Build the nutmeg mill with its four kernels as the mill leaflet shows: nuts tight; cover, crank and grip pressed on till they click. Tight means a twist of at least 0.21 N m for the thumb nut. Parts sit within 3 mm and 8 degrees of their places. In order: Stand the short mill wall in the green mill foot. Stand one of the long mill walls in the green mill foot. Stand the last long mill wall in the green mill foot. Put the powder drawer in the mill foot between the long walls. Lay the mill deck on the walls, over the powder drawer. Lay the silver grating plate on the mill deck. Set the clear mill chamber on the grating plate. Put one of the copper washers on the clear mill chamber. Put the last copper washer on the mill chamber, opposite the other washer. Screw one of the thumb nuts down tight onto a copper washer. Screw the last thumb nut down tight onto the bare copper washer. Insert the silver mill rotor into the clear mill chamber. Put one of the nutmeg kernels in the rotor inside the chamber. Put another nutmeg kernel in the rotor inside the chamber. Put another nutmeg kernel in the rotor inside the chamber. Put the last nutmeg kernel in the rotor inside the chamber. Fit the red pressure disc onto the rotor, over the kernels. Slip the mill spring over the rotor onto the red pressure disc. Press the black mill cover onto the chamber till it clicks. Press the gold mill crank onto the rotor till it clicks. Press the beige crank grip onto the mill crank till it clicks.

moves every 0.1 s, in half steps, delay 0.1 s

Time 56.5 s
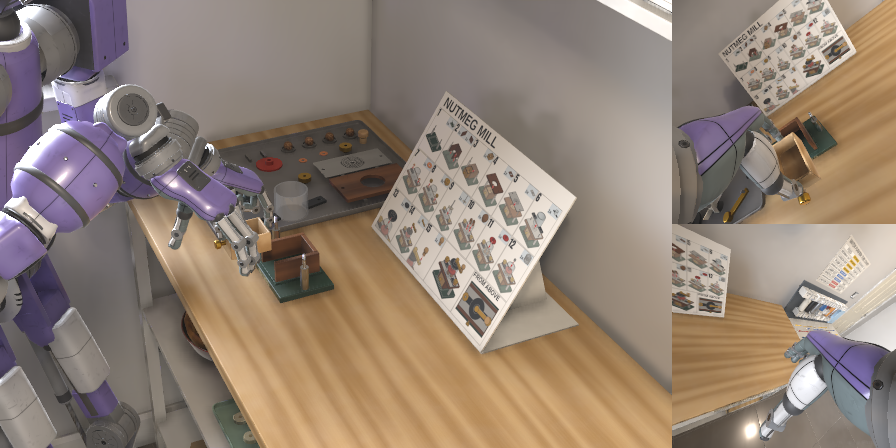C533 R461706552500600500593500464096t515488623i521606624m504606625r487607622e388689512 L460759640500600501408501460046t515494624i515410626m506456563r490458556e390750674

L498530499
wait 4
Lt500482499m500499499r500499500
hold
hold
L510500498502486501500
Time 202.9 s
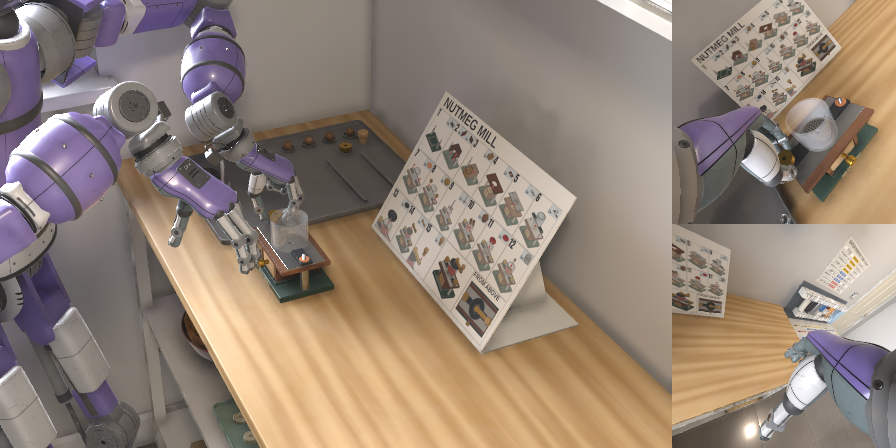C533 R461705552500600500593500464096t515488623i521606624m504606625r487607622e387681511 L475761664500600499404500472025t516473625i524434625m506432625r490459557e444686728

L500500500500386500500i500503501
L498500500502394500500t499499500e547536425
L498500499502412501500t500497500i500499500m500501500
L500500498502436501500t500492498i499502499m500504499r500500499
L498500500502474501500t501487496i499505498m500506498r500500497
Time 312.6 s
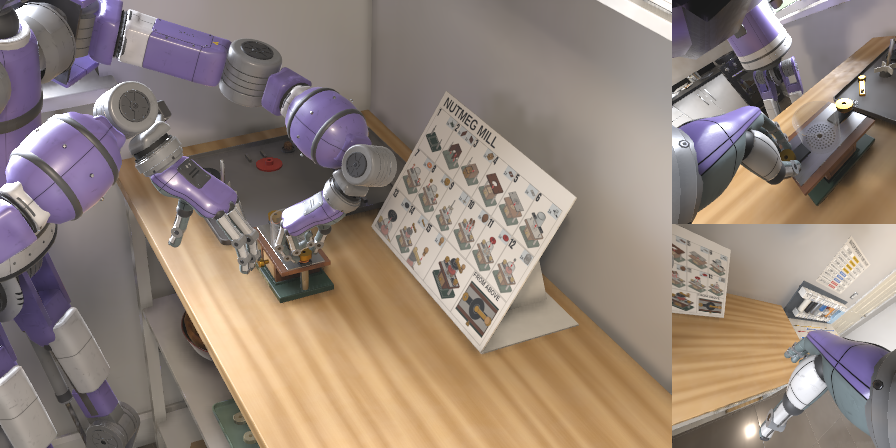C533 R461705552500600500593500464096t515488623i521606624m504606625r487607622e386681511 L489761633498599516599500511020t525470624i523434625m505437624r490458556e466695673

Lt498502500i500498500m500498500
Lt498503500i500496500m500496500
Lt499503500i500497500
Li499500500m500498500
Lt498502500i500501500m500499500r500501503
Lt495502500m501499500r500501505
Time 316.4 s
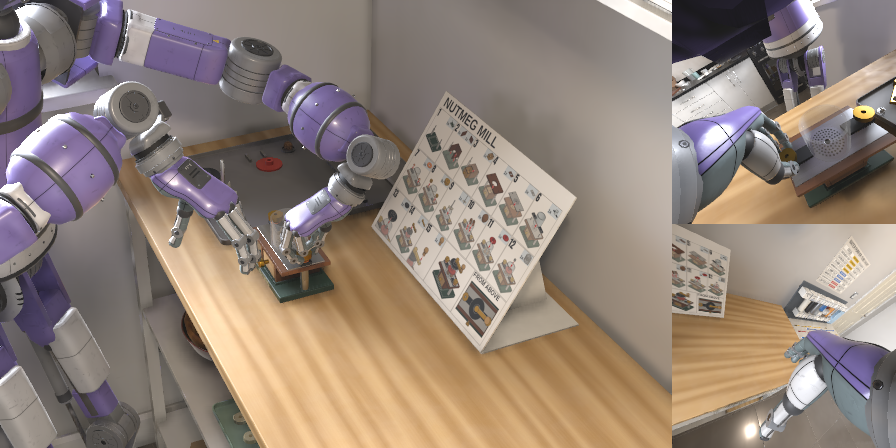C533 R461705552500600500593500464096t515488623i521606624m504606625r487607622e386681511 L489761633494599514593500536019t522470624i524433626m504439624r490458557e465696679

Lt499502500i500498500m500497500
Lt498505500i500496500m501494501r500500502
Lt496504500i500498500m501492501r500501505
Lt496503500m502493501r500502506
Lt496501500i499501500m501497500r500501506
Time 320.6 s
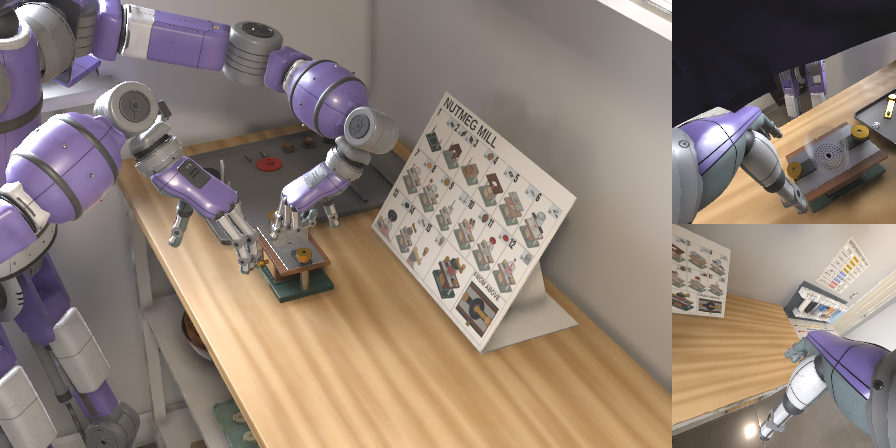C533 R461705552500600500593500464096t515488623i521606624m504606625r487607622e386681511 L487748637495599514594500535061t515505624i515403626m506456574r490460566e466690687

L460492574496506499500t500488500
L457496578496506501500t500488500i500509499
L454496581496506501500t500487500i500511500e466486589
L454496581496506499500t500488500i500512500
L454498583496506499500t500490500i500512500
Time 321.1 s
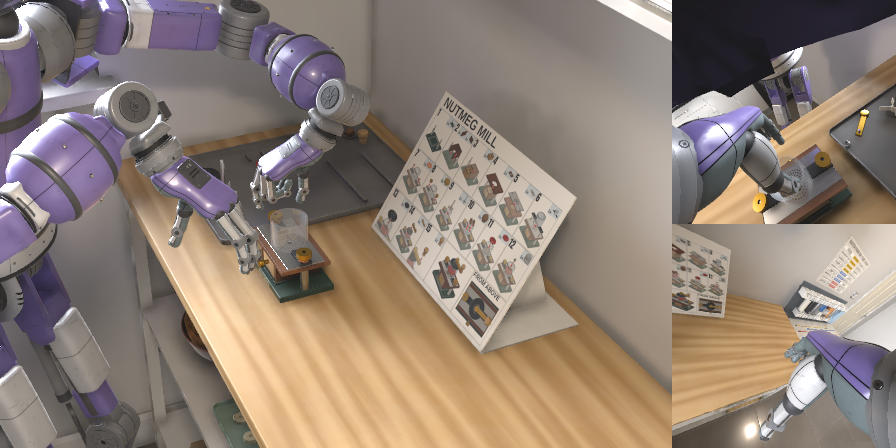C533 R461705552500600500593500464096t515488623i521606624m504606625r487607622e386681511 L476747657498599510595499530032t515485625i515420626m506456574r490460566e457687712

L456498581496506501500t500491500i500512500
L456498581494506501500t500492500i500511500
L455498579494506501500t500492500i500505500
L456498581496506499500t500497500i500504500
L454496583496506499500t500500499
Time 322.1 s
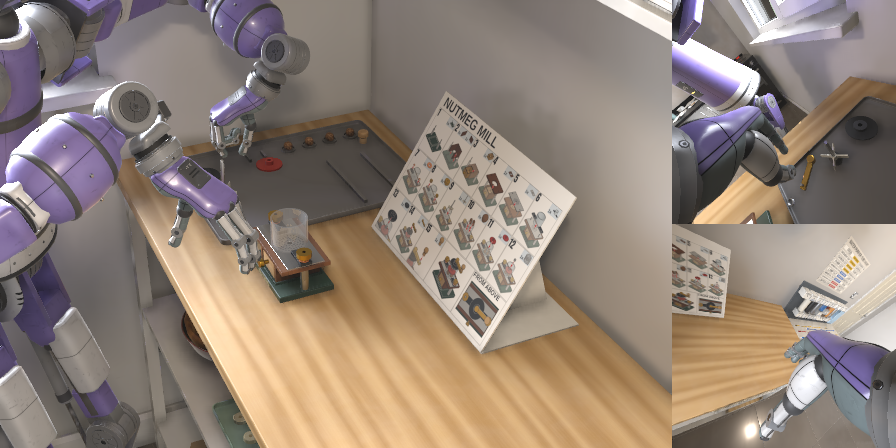C533 R461705552500600500593500464096t515488623i521606624m504606625r487607622e386681511 L451746701500600501598500519010t515471624i516435626m506456575r490460566e424673743

L468518555498504499500
L483526531
L493528514
L499518504
hold
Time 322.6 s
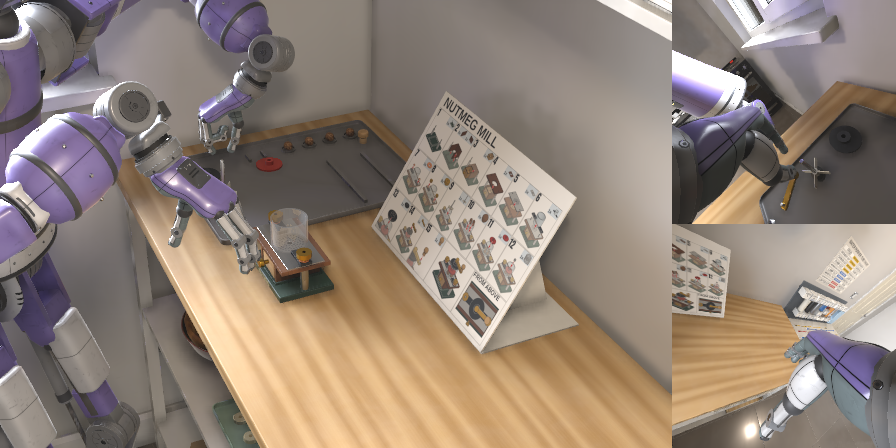C533 R461705552500600500593500464096t515488623i521606624m504606625r487607622e386681511 L447751709500600500599500517011t515471624i516435626m506456575r490460566e419670745

hold
hold
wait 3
L498522509
L496542517
L497542515
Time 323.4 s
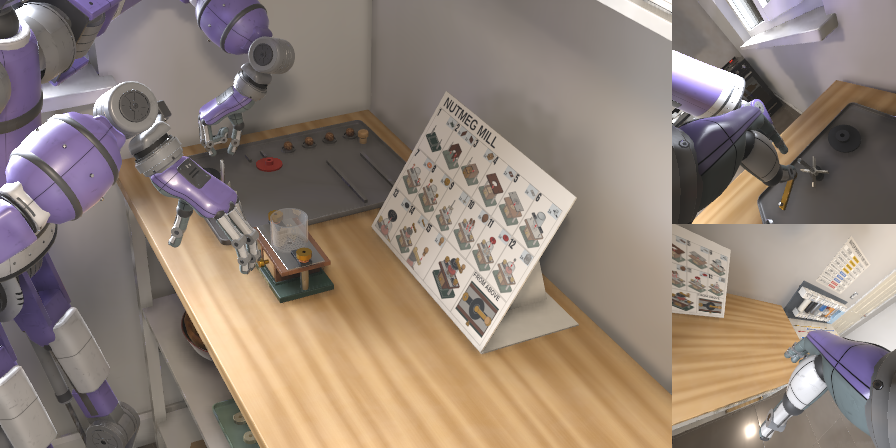C533 R461705552500600500593500464096t515488623i521606624m504606625r487607622e386681511 L446755710500600500599500517011t515471624i516435626m506456575r490460566e420671745

L500532508t500497500i500504500
L499526502500502500500t500495500i500506500
L498524500i500506500
L500514500500500500500t500496500i501506500
L500504500t500496500i501506500
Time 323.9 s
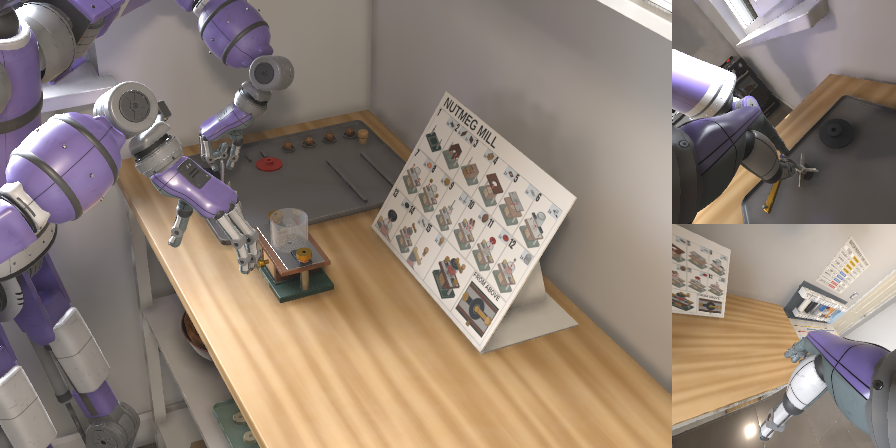C533 R461705552500600500593500464096t515488623i521606624m504606625r487607622e386681511 L446763712500600500599500516003t515467624i516441626m506456575r490460566e422673744

Lt500496500i501507500
L500500500t499495500
Lt500496499i501505498m500500499
Lt501492497i501509496m500500497r500499498
Lt501491496i501510496r500500497
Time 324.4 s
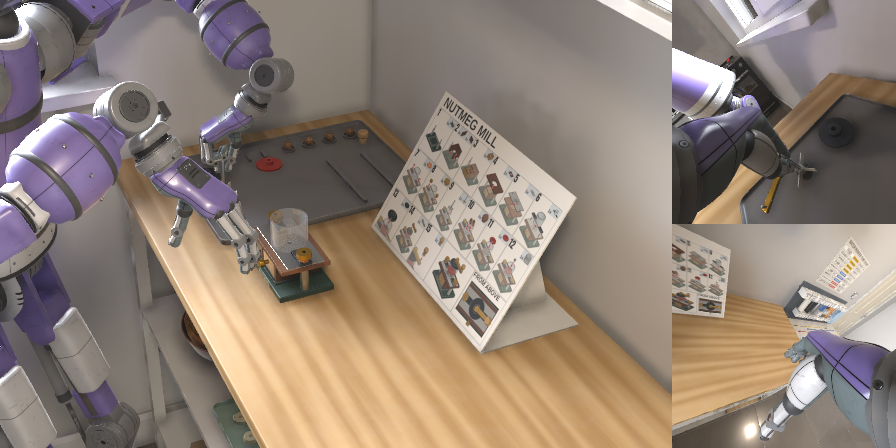C533 R461705552500600500593500464096t515488623i521606624m504606625r487607622e386681511 L446763712500600500599500517000t515465625i517446626m506456574r490460566e422673744

Lt501490497i501510497m500500497r500500497
Lm500500497r500500497
Lm500500497r500500497
hold
Lm500500497r500499497
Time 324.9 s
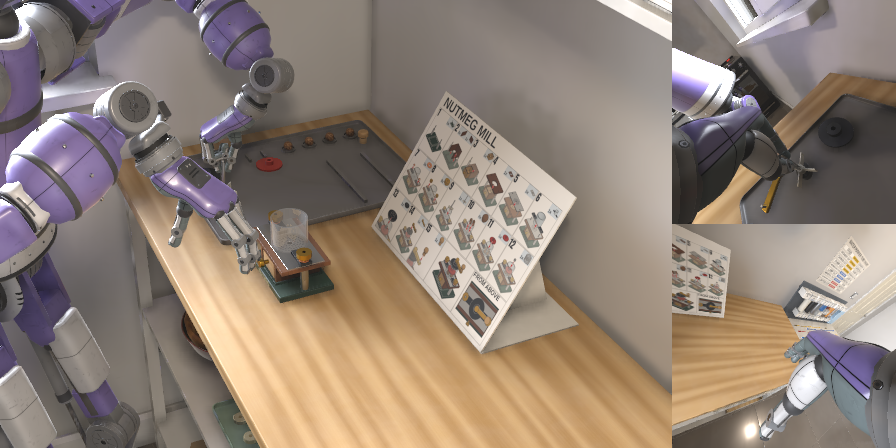C533 R461705552500600500593500464096t515488623i521606624m504606625r487607622e386681511 L446763712500600500599500517000t515464624i516446626m506456569r490459560e422673744

hold
Lm500500497r500499497
L500496500
L500480500m500500497r500499498
L500462500
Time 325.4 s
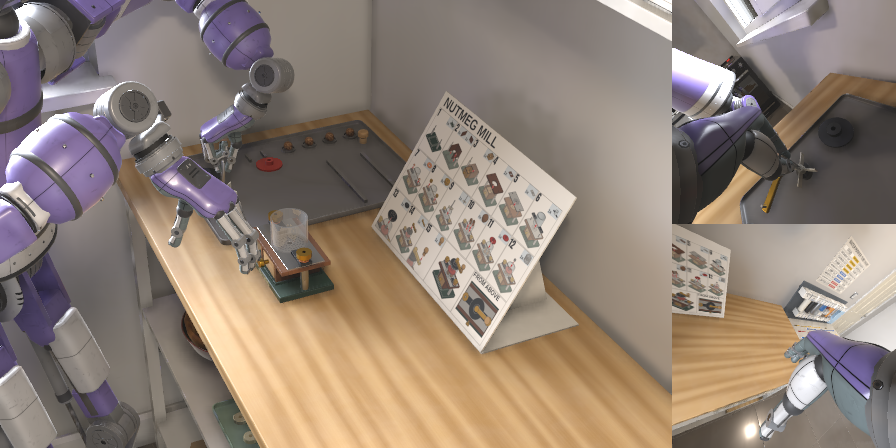C533 R461705552500600500593500464096t515488623i521606624m504606625r487607622e386681511 L446762712500600500599500517000t515464624i516446626m506456565r490458557e421672744

L500450500
L500450500m500499499r500499500
L500468500
hold
hold
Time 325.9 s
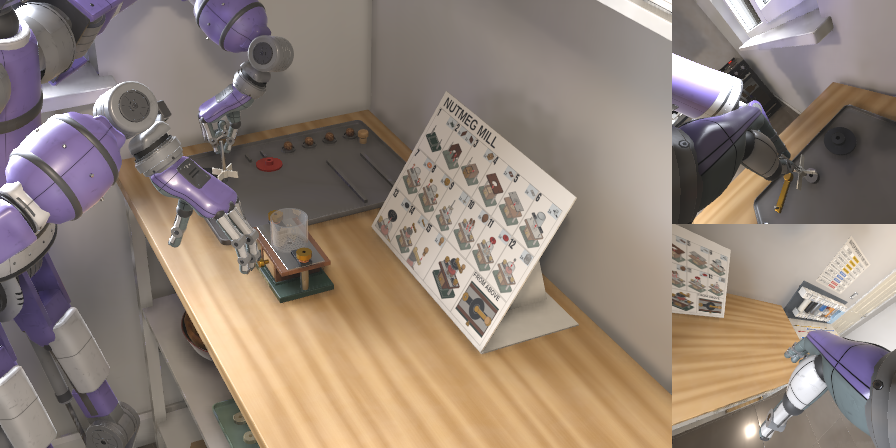C533 R461705552500600500593500464096t515488623i521606624m504606625r487607622e386681511 L446751712500600500599500517000t515464624i516446626m506455563r490457556e418669746

hold
L514490474500486500500
L530478445500470500500
L545470421499454502500
L552464409499444502500
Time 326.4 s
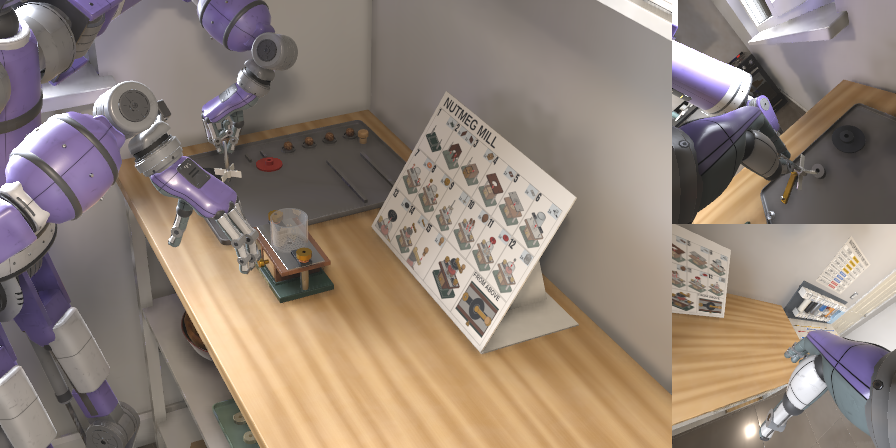C533 R461705552500600500593500464096t515488623i521606624m504606625r487607622e386681511 L450748704500600500595500531000t515464624i516446626m506455563r490457556e422671744

L553462405500440500500
L553462405500436500500
L550464410498434500500
L549466416498434500500
L545468421498434499500
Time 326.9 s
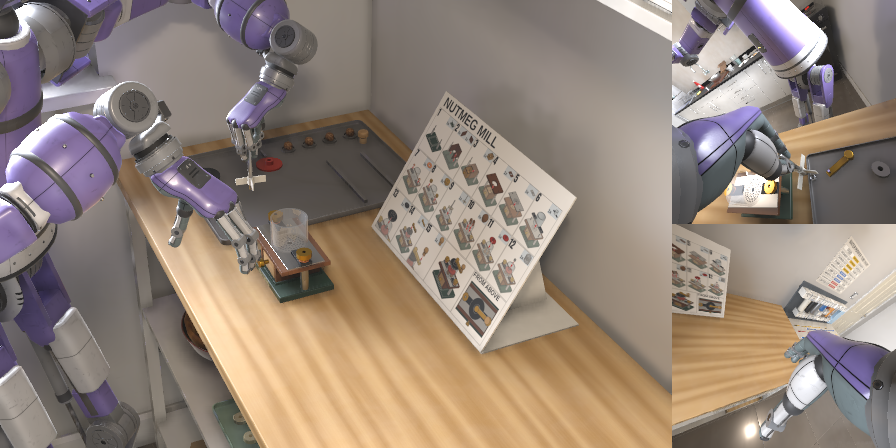C533 R461705552500600500593500464096t515488623i521606624m504606625r487607622e386681511 L463739681499600500567501575000t515464624i516446626m506455563r490457556e428674741

L542470426498432499500
L542470426496434499500
L543470424496434499500e518498489
L542474426498438499500
L540480428498444499500
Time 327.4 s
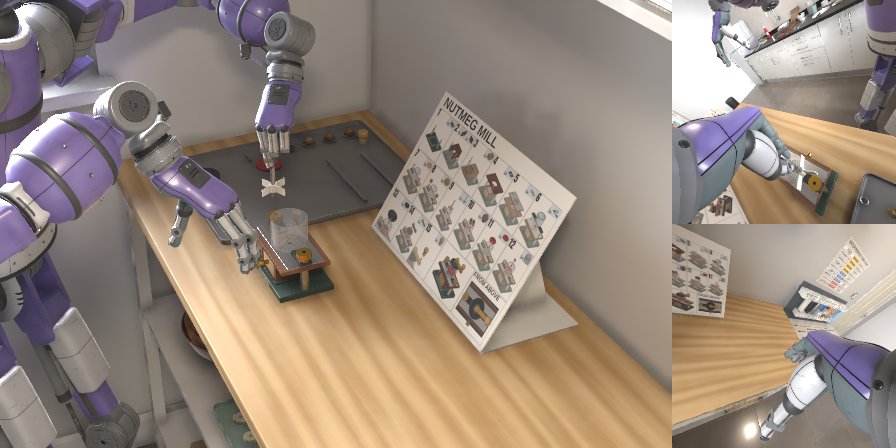C533 R461705552500600500593500464096t515488623i521606624m504606625r487607622e387681511 L476731658499600498505502600000t515464624i516446626m506455563r490457556e434675738

L527506450498462499500t503490497
L516526473500482498500
L506524490500494498500
hold
hold
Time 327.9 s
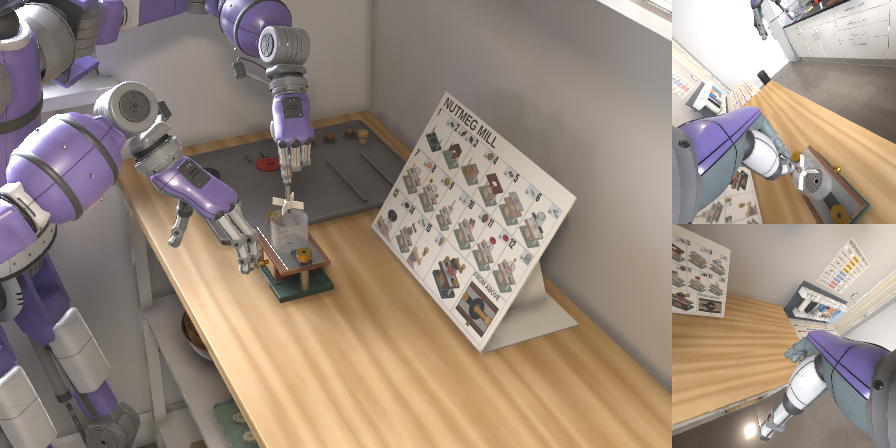C533 R461705552500600500593500464096t515488623i521606624m504606625r487607622e387681511 L482733649500600497481503598000t516464624i516446626m506455563r490457556e438677735

hold
hold
hold
hold
L500500500500508500500t501490497
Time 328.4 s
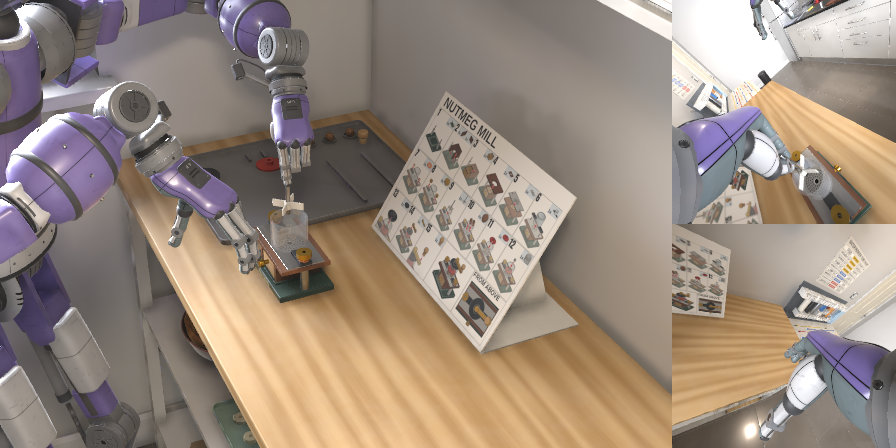C533 R461705552500600500593500464096t515488623i521606624m504606625r487607622e387681511 L482733649500600497481503598000t516464624i516446626m506455563r490457556e438677735

L500500500498514499500
L500514500
L500528500
L500536500
L500534500500502500500
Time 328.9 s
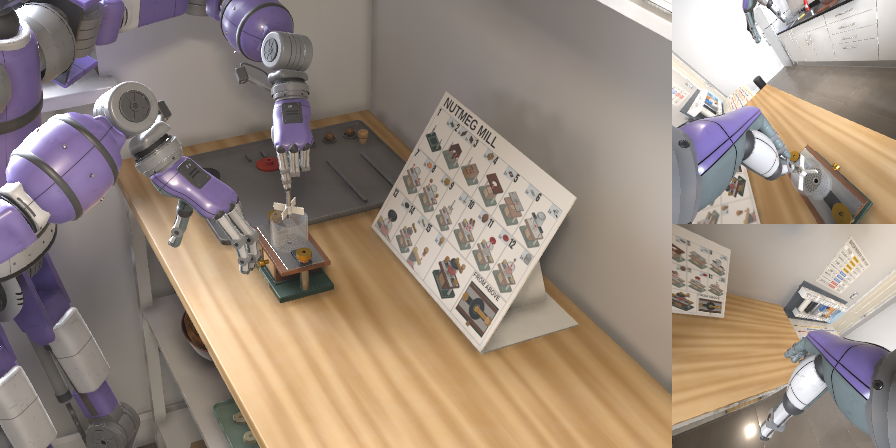C533 R461705552500600500593500464096t515488623i521606624m504606625r487607622e386681511 L482737649501600496487504599000t516464624i516446626m506455563r490457556e438679734

L500534500
L500536500
L500534500
L500530500
L500522500
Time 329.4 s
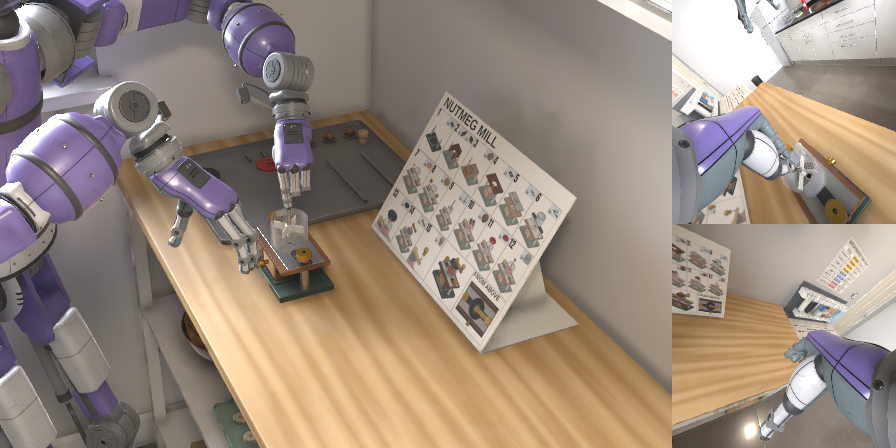C533 R461705552500600500593500464096t515488623i521606624m504606625r487607622e387681511 L482746649500600496488504599000t516464624i516446626m506455563r490457556e439682733

L500514500
L500508500
hold
hold
hold
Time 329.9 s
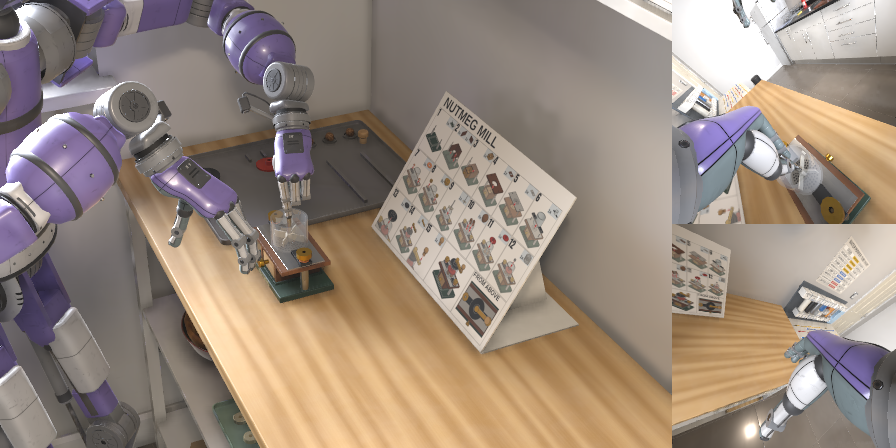C533 R461705552500600500593500464096t515488623i521606624m504606625r487607622e387681511 L482749649501600496488504599000t516464624i516446626m506455563r490457556e440682733

L500504500
L500510500
hold
hold
L500500500t500491497
hold
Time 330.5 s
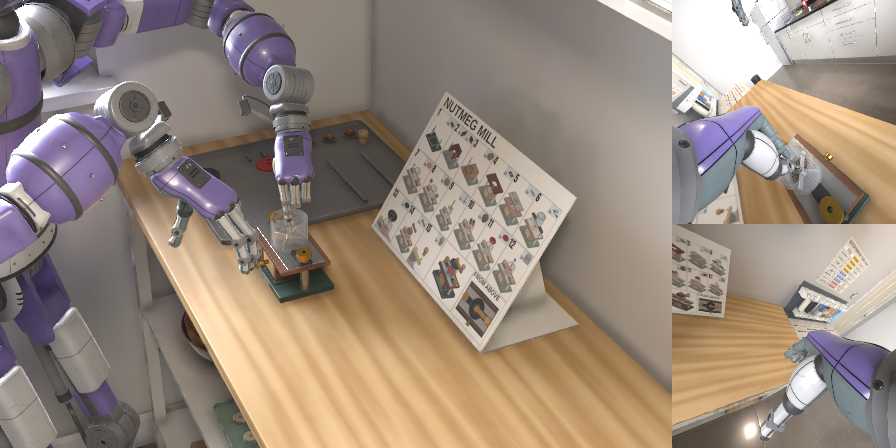C533 R461705552500600500593500464096t515488623i521606624m504606625r487607622e387681511 L482751649501600496488504599000t516464624i516446626m506455563r490457556e440683733

Lt500493498i501507498
L500502500t501498499i501503499
Lt501501500i500499500
Lt501501500
Lt500502500i499498500
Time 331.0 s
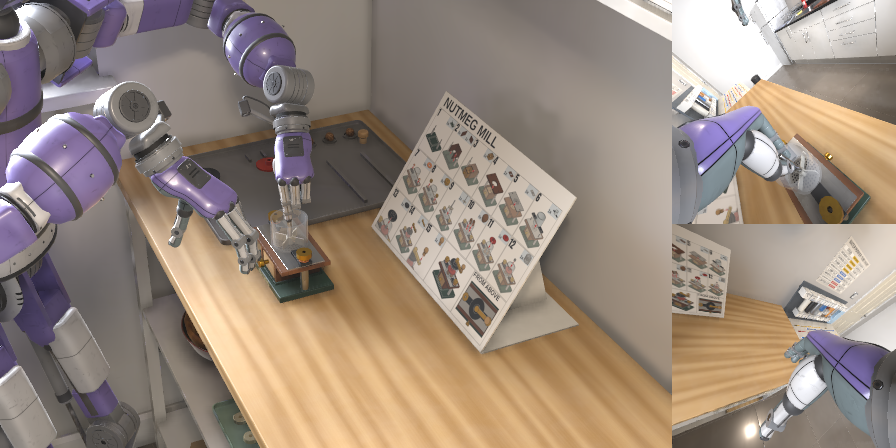C533 R461705552500600500593500464096t515488623i521606624m504606625r487607622e387681511 L482751649501600496488504599001t516465624i516445626m506455563r490457556e440683732

Lt500502500i499498500
Lt500505500i499493500m500500502r500501501
Lt500506500i499491499m500500504r500501505
Lt499503500i499493499m500500505r500501505
Lm500503505r500501505
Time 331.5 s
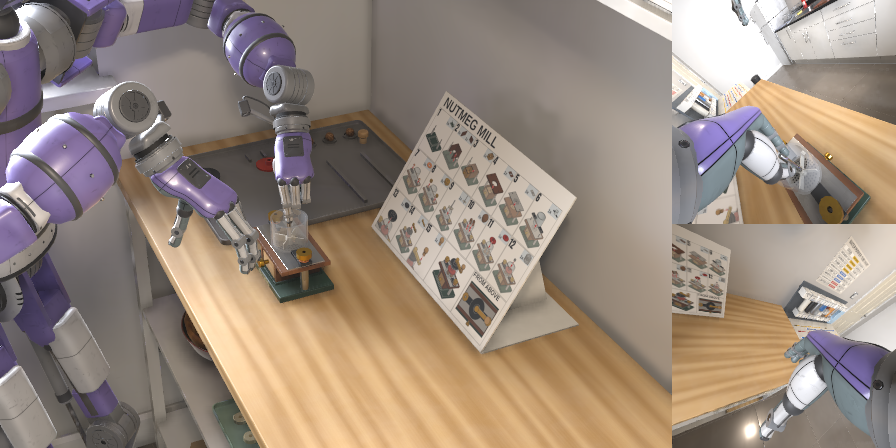C533 R461705552500600500593500464096t515488623i521606624m504606625r487607622e387681511 L482751649501600496488504599008t515470625i515439626m506455565r490458558e440683732

Lt500499500i500499500m500502505r500501505
L500478502m500499503r500501504
L501448506500498500500t500501500i500499500m500499504r500501503
L506442523500484500500t500506500i500494500m500500502
L511458547500464502500m500500502
